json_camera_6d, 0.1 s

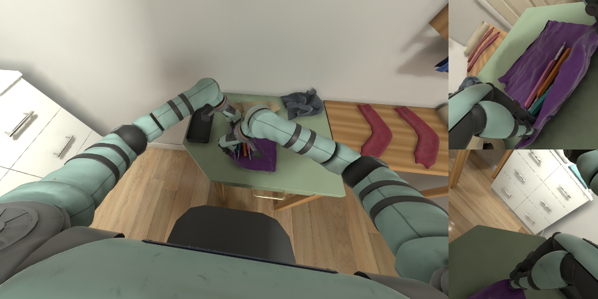R 16 10 566, 8 47 88, -99 -8 13, 0, tips 11 35 106, 17 41 105, 2 40 106. L 37 -104 655, -1 40 91, -99 -12 4, 0, tips 12 -40 104, 20 -44 106, 3 -41 105. Base. Camera 1333, -2 -47 -88
{"right": {"position": [0.016, 0.010, 0.566], "rotation": [-0.134, 0.877, -0.461, -0.988, -0.082, 0.131], "gripper": 0.000, "thumb": [0.011, 0.035, 0.106], "index": [0.017, 0.041, 0.105], "middle": [0.002, 0.040, 0.106]}, "left": {"position": [0.037, -0.104, 0.655], "rotation": [-0.131, 0.906, -0.402, -0.991, -0.125, 0.041], "gripper": 0.000, "thumb": [0.012, -0.040, 0.104], "index": [0.020, -0.044, 0.106], "middle": [0.003, -0.041, 0.105]}, "base": [0.000, 0.000, 0.000]}

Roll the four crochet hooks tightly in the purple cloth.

{"right": {"position": [0.017, 0.010, 0.566], "rotation": [-0.134, 0.875, -0.465, -0.989, -0.085, 0.124], "gripper": 0.000, "thumb": [0.014, 0.050, 0.101], "index": [0.016, 0.031, 0.101], "middle": [0.003, 0.034, 0.103]}, "left": {"position": [0.037, -0.106, 0.653], "rotation": [-0.132, 0.908, -0.398, -0.991, -0.128, 0.036], "gripper": 0.000, "thumb": [0.014, -0.052, 0.100], "index": [0.017, -0.034, 0.102], "middle": [0.004, -0.038, 0.104]}, "base": [0.000, 0.000, 0.000]}
